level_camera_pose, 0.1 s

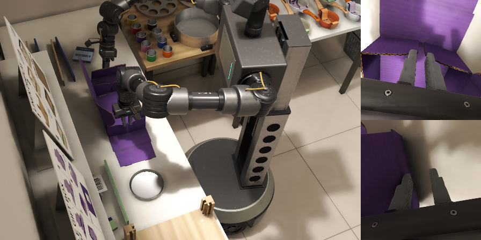R -252 1601 1503, -7 88 -46, -33 42 85, 29. L -131 1596 1210, -1 100 -1, -94 -1 -35, 15. Base. Camera 1675, 5 79 61, 100 -6 0
R437900626493588454467542585029 L467899553499600499406499465015 B500500500

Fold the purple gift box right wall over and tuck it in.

R435904630492581441469554578036 L467903552500600500406500465018
